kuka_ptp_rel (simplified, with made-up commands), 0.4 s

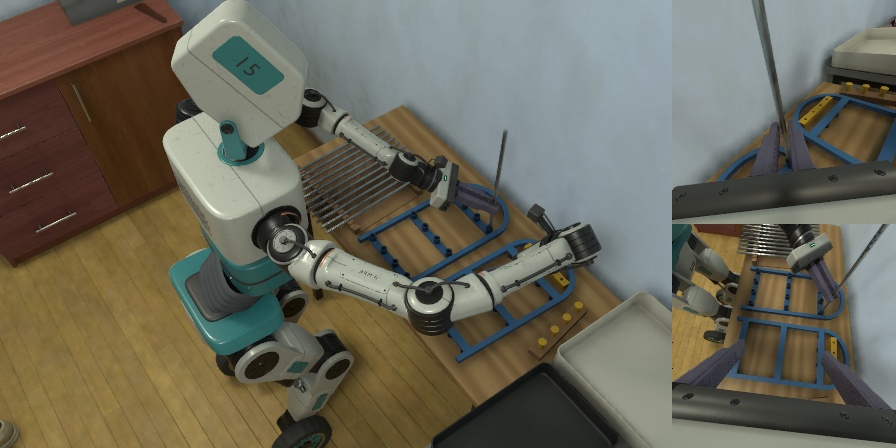R joints 110 68 -107 60 128 -97 -92, 477 -444 961, 2 54 -84, 100 -4 0, 128. L joints 73 -2 -98 67 17 -27 69, 622 -225 836, 64 -64 -42, -71 -70 0, 15. Torso joints 286. Base. Camera -246 -1008 2189, 29 56 -78, 84 -54 -8

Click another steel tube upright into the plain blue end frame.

L: PTP_REL {A1 0.00, A2 3.68, A3 0.34, A4 6.99, A5 0.26, A6 -3.89, A7 0.42}
